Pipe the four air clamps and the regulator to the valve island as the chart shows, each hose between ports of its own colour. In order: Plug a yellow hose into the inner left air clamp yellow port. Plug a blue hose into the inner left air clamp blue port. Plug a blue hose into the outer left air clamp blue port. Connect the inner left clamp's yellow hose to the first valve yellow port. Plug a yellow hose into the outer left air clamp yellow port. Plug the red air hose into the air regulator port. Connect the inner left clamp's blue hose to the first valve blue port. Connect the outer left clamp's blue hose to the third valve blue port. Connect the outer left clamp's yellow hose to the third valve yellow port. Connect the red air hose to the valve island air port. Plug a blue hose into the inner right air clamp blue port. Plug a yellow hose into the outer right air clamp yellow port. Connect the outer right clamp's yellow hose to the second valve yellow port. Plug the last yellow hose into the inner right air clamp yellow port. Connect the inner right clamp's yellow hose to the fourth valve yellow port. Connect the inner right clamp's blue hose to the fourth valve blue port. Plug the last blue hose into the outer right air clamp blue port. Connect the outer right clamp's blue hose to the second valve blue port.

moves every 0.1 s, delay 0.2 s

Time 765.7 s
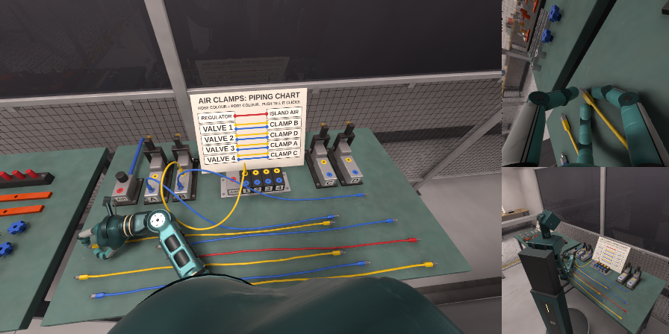C551 R382658301422561489561579509021t500481652i516509652m484509652e478647258 E466551

Rt500504501i496498501m503498501
Rt500504501m503498501
Rt500504500i501500500m499501500
Rt500506500m498501500
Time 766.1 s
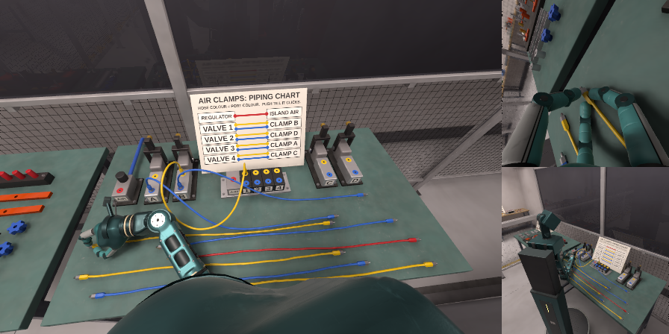C551 R382659301422561488561579509014t500485653i513507653m487508653e479647258 E466551

Rt500506500
Rt500505500
Rt500506500
Rt500507496i491495496m509495496
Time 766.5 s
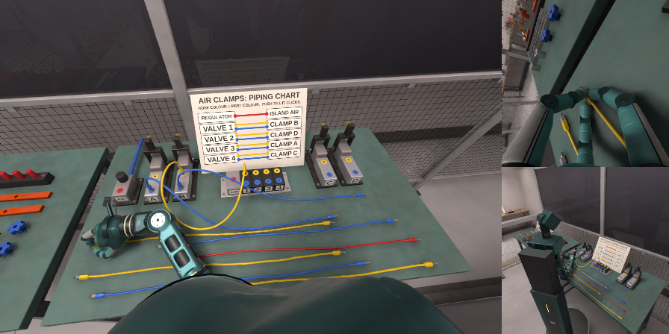C551 R382659301422561488561579509010t500492653i513508652m486508652e479647258 E466551

Rt500517489i478487486m522487486
Rt500525480i466481472m534481472
Rt500525480i465480468m534480469
Rt500523481
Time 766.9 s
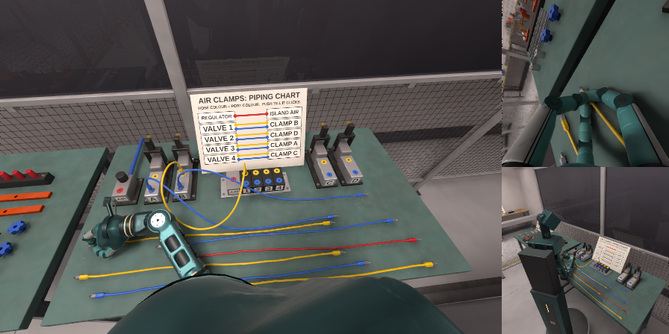C551 R382659301422561488561579509000t500499649i510506651m490506650e479647258 E466551

Rt500522482i467481469
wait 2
R500500500
R500497500
R500490500
R500482500
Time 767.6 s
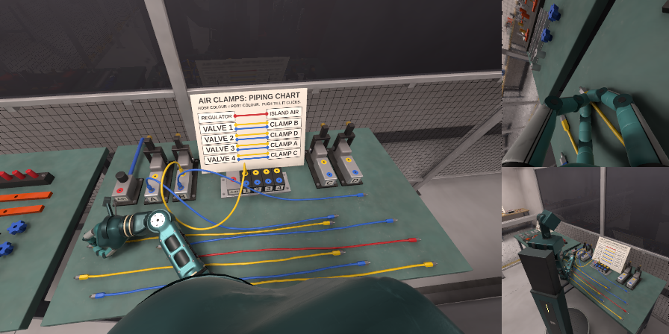C551 R382658301422562488561579509000t500500648i510506651m490506650e479647258 E466551

R500479500
R500481500
R500487500
hold
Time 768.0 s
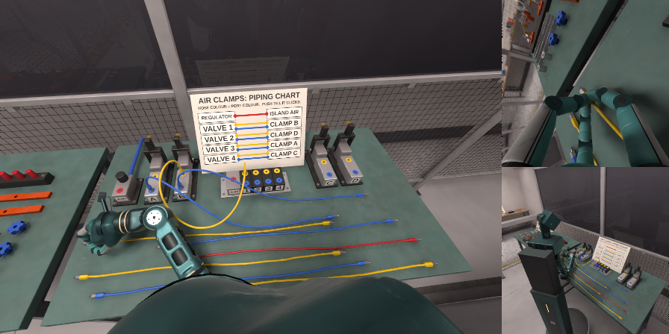C551 R382651301422562488561579509000t500500648i510506651m490506650e478647260 E466551

hold
hold
hold
R500495500
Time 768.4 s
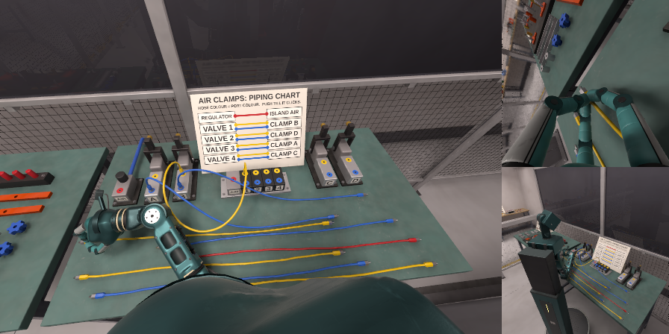C551 R382649301422562488561579509000t500500648i510506651m490506650e477646260 E466551

R500489500
R500482500
R500476501501499498500
R499474504502499494500t500521483
R498475509504500490500
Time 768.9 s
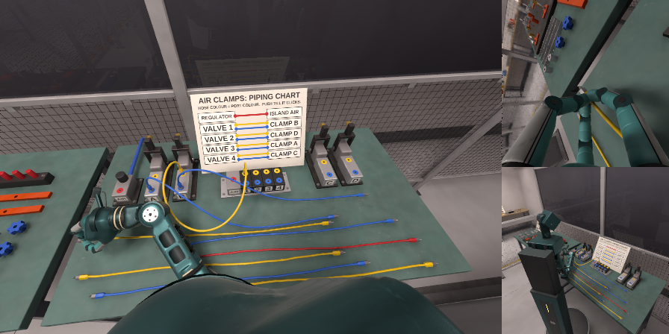C551 R382643301422562488561579509000t500500648i510506651m490506650e476645262 E466551

R498481515506500484500
R499488522508499477500
R501493529509498472500
R502496533509498470500
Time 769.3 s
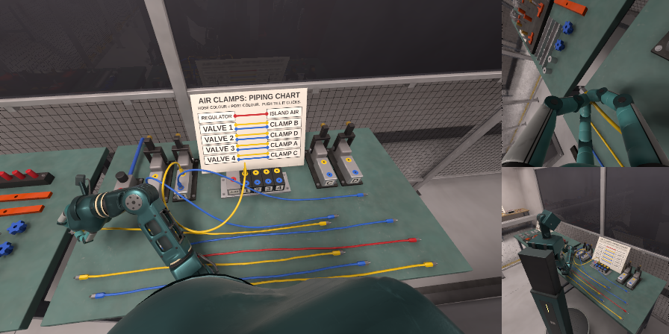C551 R382634307440579494578561516000t500500648i510506651m490506650e465638273 E466551

R505497536508497469500
R508497538508496469500
R511496540507495469500
R513497540507495470500
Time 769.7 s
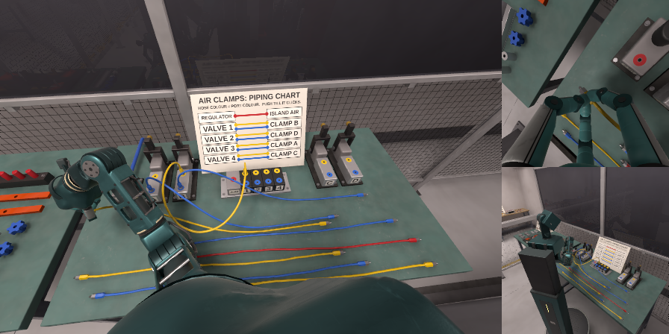C551 R385634321475597501594524524000t500500648i510506651m490506650e449620287 E466551

R517499539507493472500
R521502538508491472500
R526504536510488473500
R529506533510486475500
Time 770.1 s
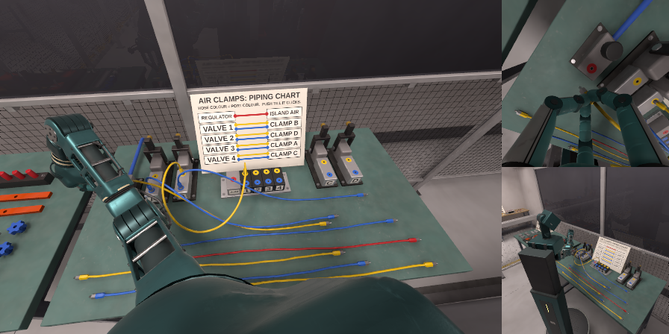C551 R393633338518598511592479533000t500500648i510506651m490506650e439599296 E466551

R529508529510486478500
R527509525509487482500
R520509518507490487500
R513507511505493491500
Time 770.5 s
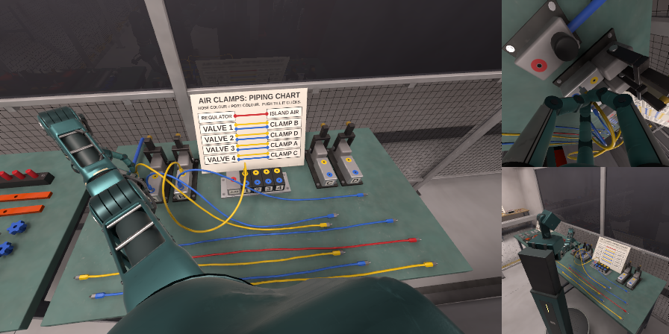C551 R406635352548583530571444543000t500500648i510506651m490506650e436592297 E466551

R506504505
hold
hold
hold
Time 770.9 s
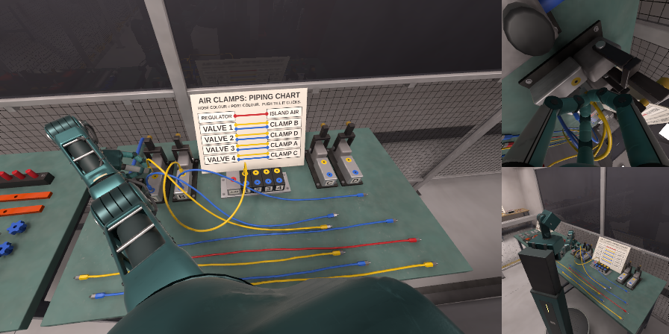C551 R411637357553575538560434546000t500500648i510506651m490506650e437594297 E466551

hold
hold
hold
R500502499501500499500
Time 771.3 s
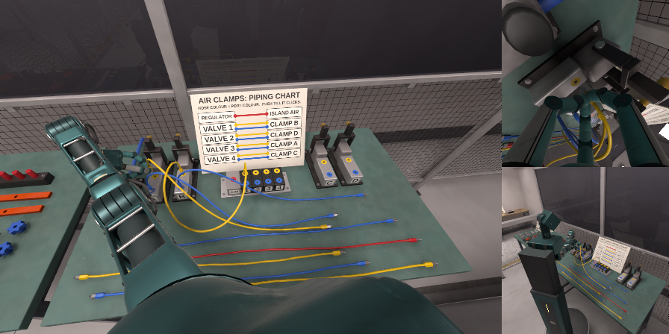C551 R411637357553575538560434545000t500500648i510506651m490506650e437594297 E466551

R501505499501499498500
R500507500501499498500
R500509500501500498500
R500509500
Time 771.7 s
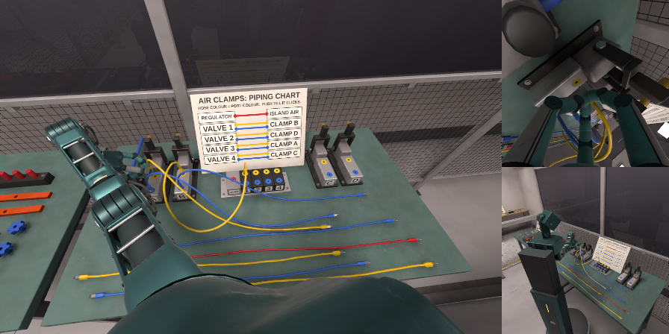C551 R411639357555574540559433545000t500500648i510506651m490506650e436595296 E466551

R500508500
R500507500
R500508499
R500508500
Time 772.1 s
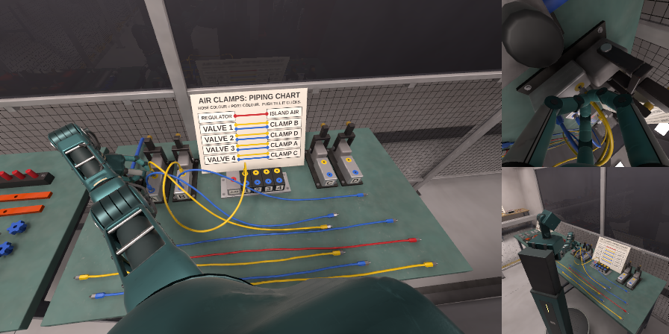C551 R411642357555573540558432544000t500500647i510506651m490506650e436595296 E466551

R500508500
R500508500
hold
hold
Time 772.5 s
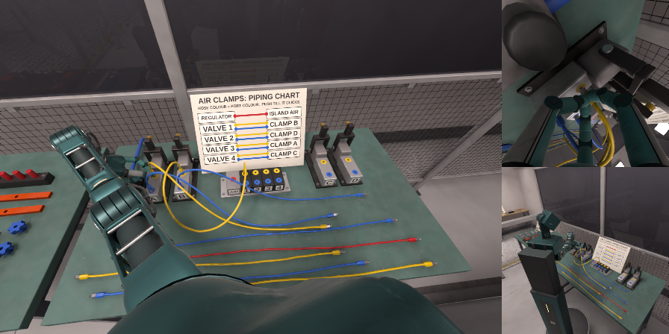C551 R411643357556573541558431544000t500501647i510506651m490506650e436595296 E466551

hold
hold
hold
R500504500t500517487i469482473m530483474
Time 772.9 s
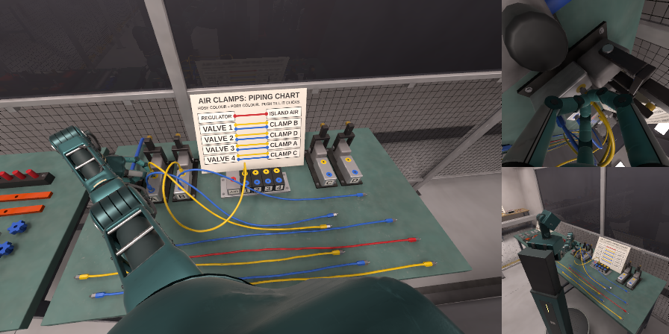C551 R411643357556572541558431544000t500501647i510506651m490506650e436595296 E466551

R501501500t500503496i482490487m517490487
R501500501498500502500t500486503i500500499m500500499
R502499501496500505500t500480505i507504502m493504502
R504498502494500508500i509505503m492505503
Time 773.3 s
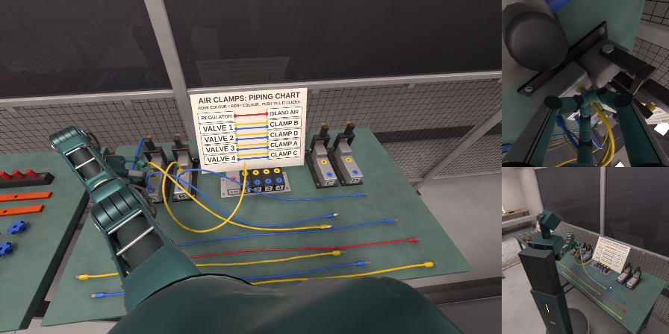C551 R411642356554574539559433545004t500494648i510506650m489506650e437596295 E466551

R505497504493501511500i509505503m492505503
R505496505492501512500i504502501m496502501
R505497505492501512500i500500499m499500500
R504498503493501509500i499499499
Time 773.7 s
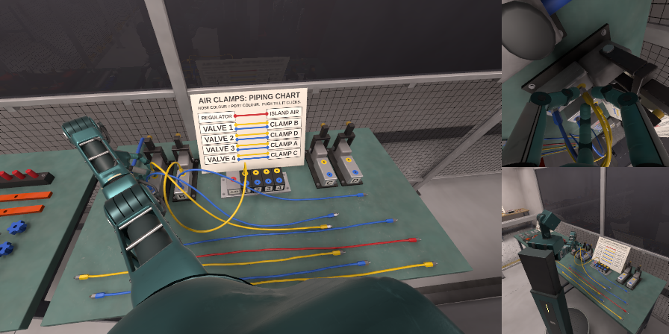C551 R412642357543584532568446550025t500480652i519511653m482511653e442598299 E466551

R503498502495500506500m501499500
R501499501498500503500
hold
hold
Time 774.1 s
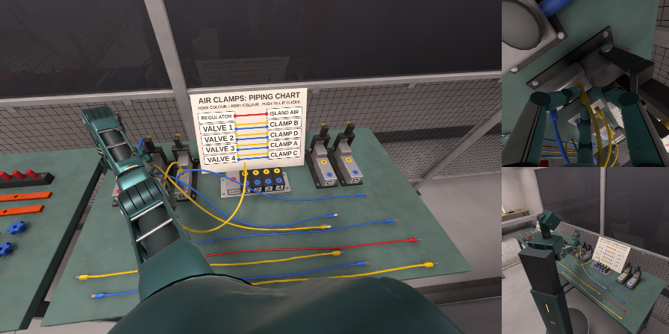C551 R413641358535590525573457553024t500480652i518510652m482510653e445597302 E466551

hold
hold
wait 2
R501500499
hold
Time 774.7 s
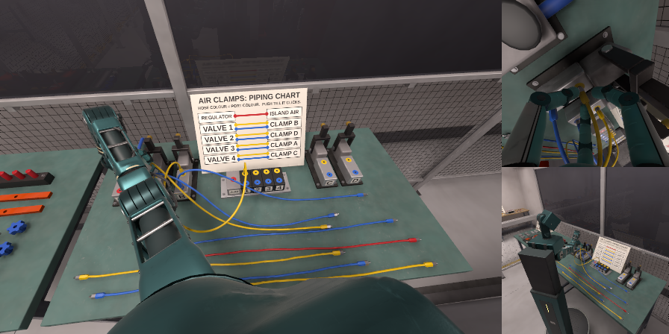C551 R413641358535590525573457553024t500480652i518510652m483510653e445597302 E466551

R501500499
hold
hold
hold
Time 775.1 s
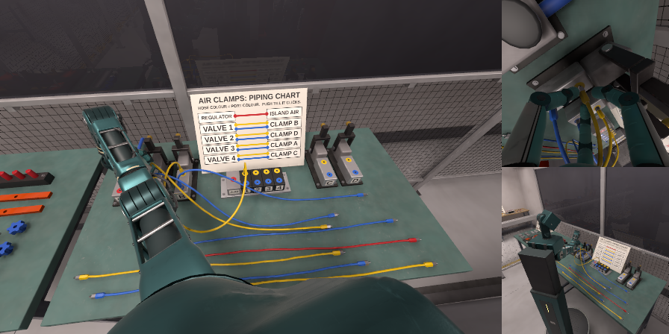C551 R414641358535590525573457553024t500480652i518510652m483510653e445598302 E466551

Rt500503500i498499500m503498500
Rt500505500i496498500m505497500
Rt500505500
Rt500505500i496498500m505497499
Rt500505500i496498500m505497499
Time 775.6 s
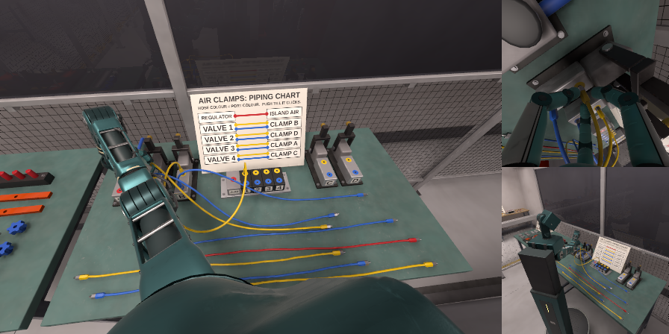C551 R414641358535590525573457553018t500483652i516509652m486508653e445598302 E466551

Rt500501500i496498500m501499500
Rt500499499i496498500
Rt500499499i498499500
Rt500514493i486492491m517490490
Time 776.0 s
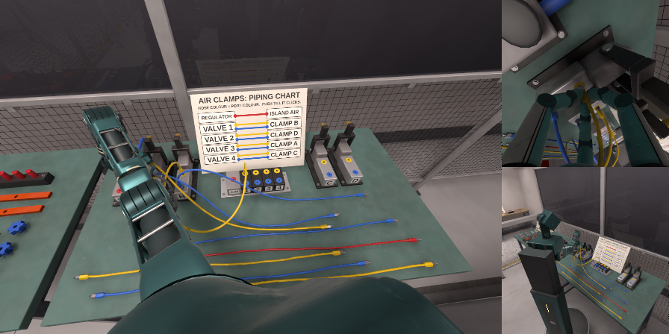C551 R414641358535590525573457553012t500486653i512507653m487507653e445598302 E466551

Rt500524487i475485480m528484479
Rt500522489i476486482m526485481
Rt500523487i474485479m529483477
Rt500525484i471483475m532482473
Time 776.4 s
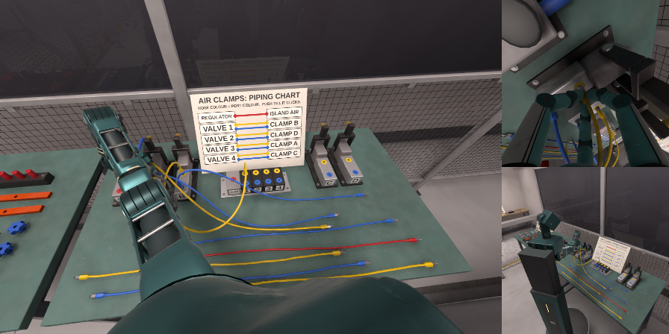C551 R414641358535590525573457553007t500489651i510506651m489506652e446598302 E466551

Rt500528481i468481471m535480469
R501499501500500500500t500530479i465480467m537479465
R501501501
R501503502m537479465
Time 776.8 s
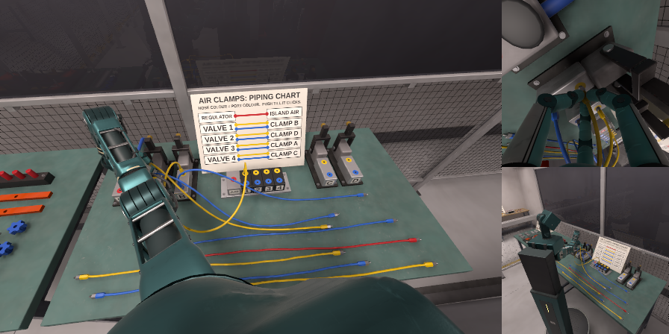C551 R413641358534591525573458553006t500489651i509505651m490506652e446598302 E466551

R501507502
R501512502
R502515503
R502516503
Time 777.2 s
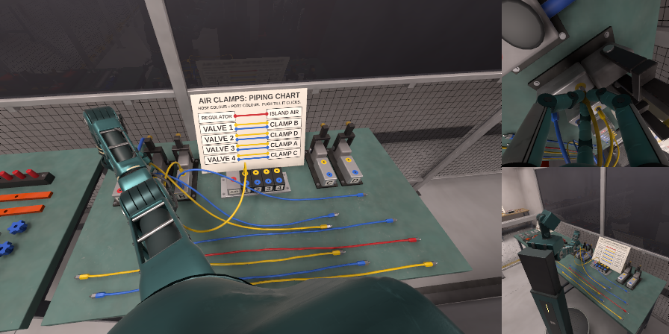C551 R413642359534591525573458553006t500490651i509505651m490506652e445598303 E466551

hold
R502512503
hold
hold
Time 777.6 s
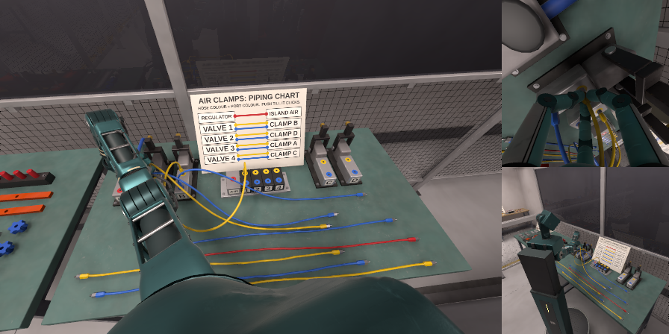C551 R413643359534591526573457553005t500490650i509505651m490506652e445598303 E466551

hold
hold
hold
R502510502
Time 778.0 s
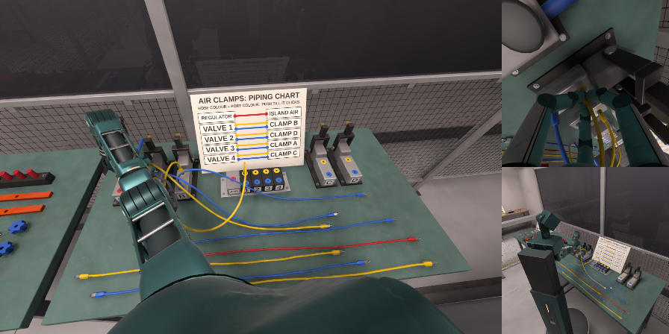C551 R413643359534591526573458553005t500490650i509505651m490506652e445598303 E466551

R502508502
R502505502
R502502501
R502500501
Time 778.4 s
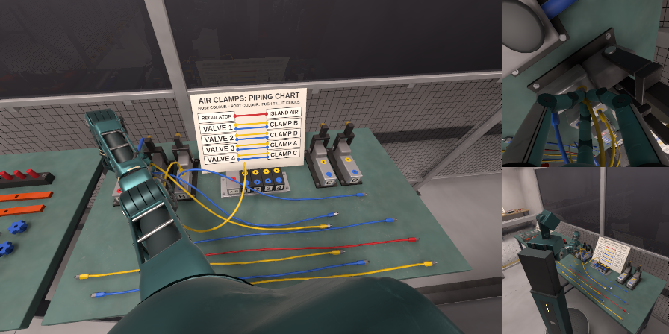C551 R413643359534591525573458553005t500490651i509505651m490506652e445598303 E466551

R501498501
hold
hold
hold
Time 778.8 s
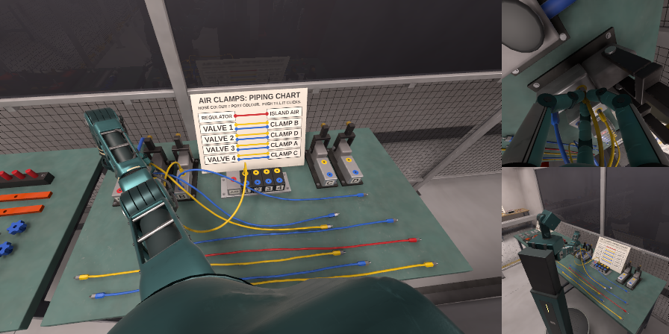C551 R413643358534591525573458553006t500490651i509505651m490506652e446598302 E466551

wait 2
R501499501t500516491i480488486m521488486
Rt500499500i499500500m501500500
R501497501502501501500i501500500m499500500
R501496500503501503500t500499500i501501500m499501500
R500493499505502506500t500499499i501501499m499501499
R500490498507503508500t500499499i502501499m499501499
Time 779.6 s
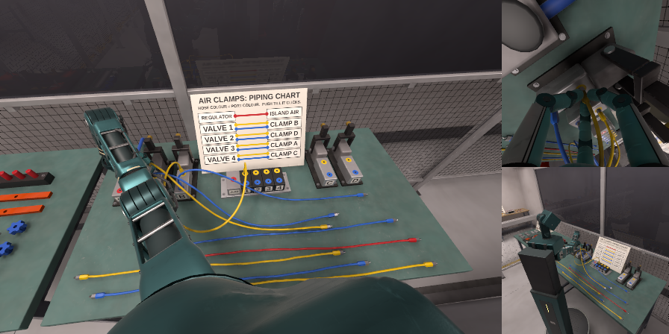C551 R413642358533591526575458552011t500486652i511507652m488507653e446600302 E466551

R499488497509503509500t500493500i506503500m494503499
R498486497509503510500t500494501
R495480495509504511500t500495501i505503501
R492474493509504513500t500498501m498501501
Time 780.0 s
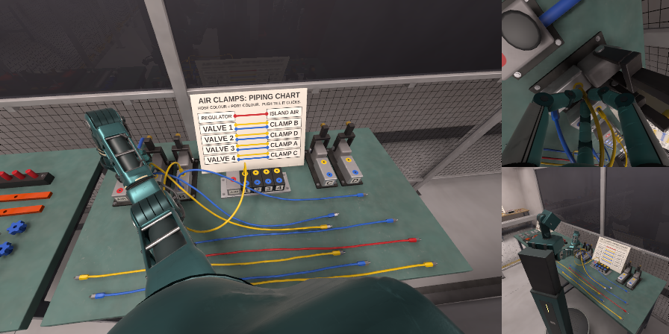C551 R412637357522591536582463544020t500481651i515509651m484509652e449609298 E466551

R489467490509504514500
R487463488508503513500
R484462487506502512500
R483464488504502512500
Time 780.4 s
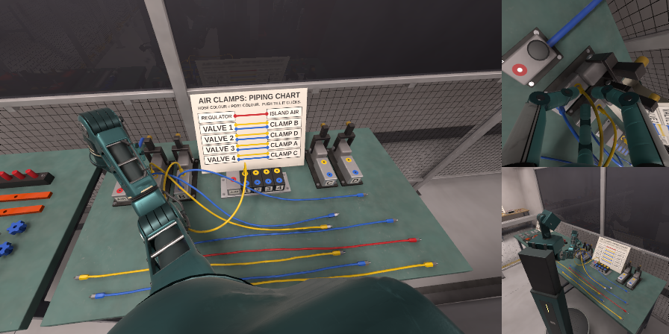C551 R408625354508588547590474535025t500479652i518510652m482511653e450613295 E466551

R487472490503502509500
R492482493502501505500
R496491497501500503500
hold
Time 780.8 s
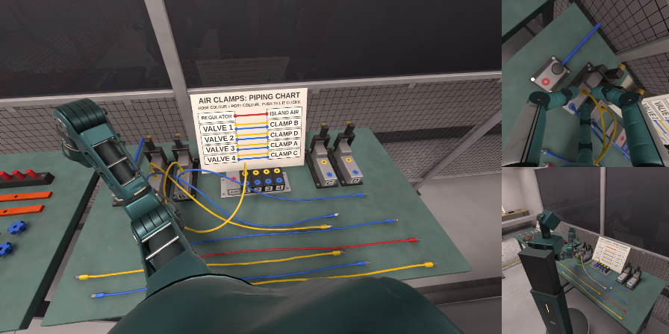C551 R402611350496585552594485531025t500479652i518510652m482511653e447611295 E466551

hold
hold
hold
R500499500
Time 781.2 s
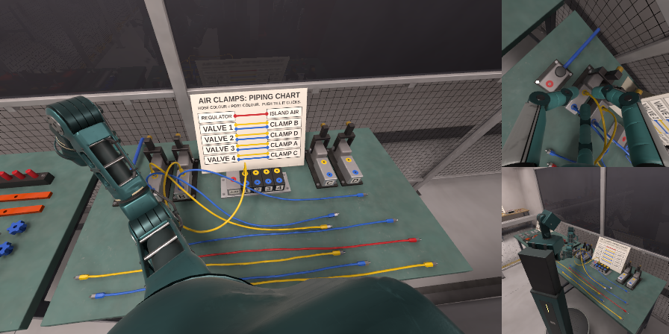C551 R401610349494585552594487531025t500479652i518510652m482511653e447611295 E466551

R500495500e499494500
R500487500e500486500
R500480500e500480500
R500479499e500479500
R500483499e500482499
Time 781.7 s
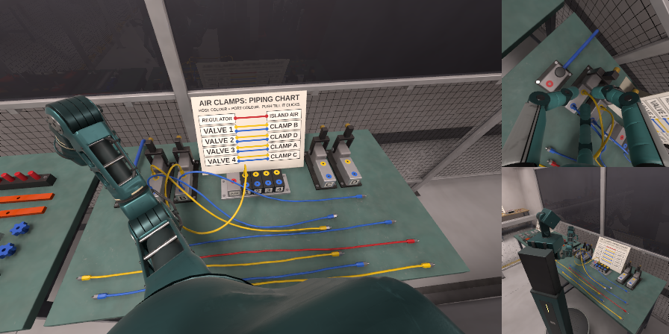C551 R401610349494585552594487531025t500479652i518510652m482511653e447611295 E466551

R500491500
hold
hold
hold
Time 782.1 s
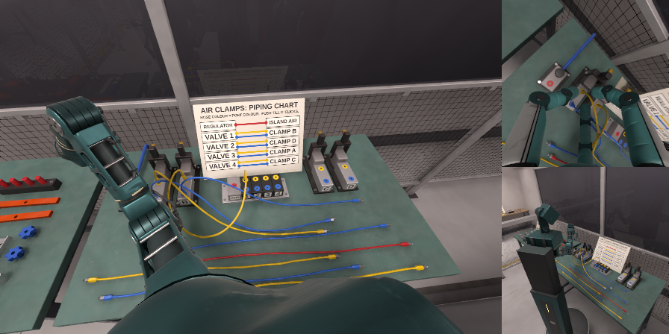C551 R401610349494585552594487531025t500479652i518510652m482511653e447611295 E466551

R500499500
hold
R502502496499500502500
R505506490499501504500
R511511480497501509500
